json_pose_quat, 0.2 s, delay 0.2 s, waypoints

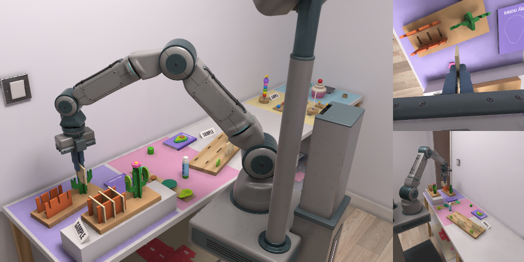R 549 297 174, -1 -1 -100, -26 -96 1, 4. Base. Camera -350 940 831, 51 -74 -45, -82 -58 2
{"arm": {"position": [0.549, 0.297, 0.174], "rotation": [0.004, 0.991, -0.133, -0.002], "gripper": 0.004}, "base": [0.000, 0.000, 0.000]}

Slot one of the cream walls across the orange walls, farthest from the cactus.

{"arm": {"position": [0.602, 0.378, 0.155], "rotation": [0.000, 0.999, -0.033, -0.001], "gripper": 0.000}, "base": [0.000, 0.000, 0.001]}
